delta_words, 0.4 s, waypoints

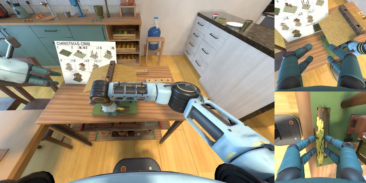R -133 486 271, 1 98 21, -2 -21 98, 21, tips 19 -19 130, 19 18 130, -19 17 130, -19 -17 130. L -344 251 286, 24 77 59, 92 0 -39, 39, tips 19 28 131, 19 -28 131, -19 -28 131, -19 28 131. Base. Head -2 50. Camera 539, 0 77 64, 100 0 0

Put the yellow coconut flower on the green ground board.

R left 1 down 6 away 16 tipaway 0 close 15t500504499i500493498m500495498r500506498 L right 0 close 1t500500500i500499500m500500500r500501500 B500500500
